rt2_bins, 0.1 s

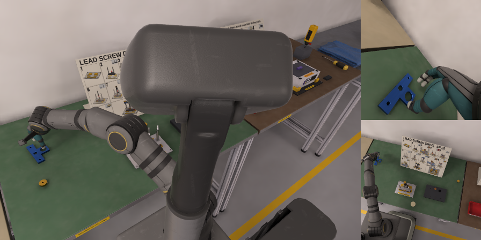R 634 271 51, 2 0 -100, 99 17 2, 46, tips 13 10 104, 20 69 105, 5 68 105. Base. Camera -172 283 788, 57 -49 -66, -59 -80 9

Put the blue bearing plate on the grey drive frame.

0 128 128 121 128 128 128 109 128 128 128 128 128 128 128 128 128 128 128 128
